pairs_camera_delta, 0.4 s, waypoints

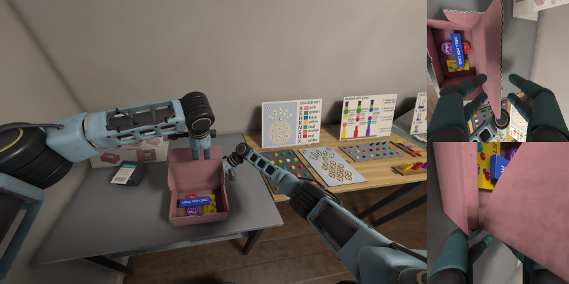R -13 178 717, -71 61 35, -68 -45 -58, 13, tips 19 -15 131, 19 14 131, -19 14 131, -19 -16 131. L -46 23 523, -5 41 91, -10 -91 40, 34, tips 19 25 131, 19 -26 131, -19 -26 131, -19 25 131. Base. Camera 1444, 0 -75 -66

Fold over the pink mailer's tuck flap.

R: position x=+0 y=+0 z=+0 rotation rx=-0.1 ry=-0.1 rz=+0.0 grip=-5 thumb thumb_x=+0 thumb_y=+3 thumb_z=+0 index index_x=+0 index_y=-3 index_z=+0 middle middle_x=+0 middle_y=-3 middle_z=+0 ring ring_x=+0 ring_y=+4 ring_z=+0 | L: position x=+0 y=+2 z=+2 grip=-13 thumb thumb_x=+0 thumb_y=-6 thumb_z=+0 index index_x=+0 index_y=+8 index_z=+0 middle middle_x=+0 middle_y=+6 middle_z=+0 ring ring_x=+0 ring_y=-5 ring_z=+0
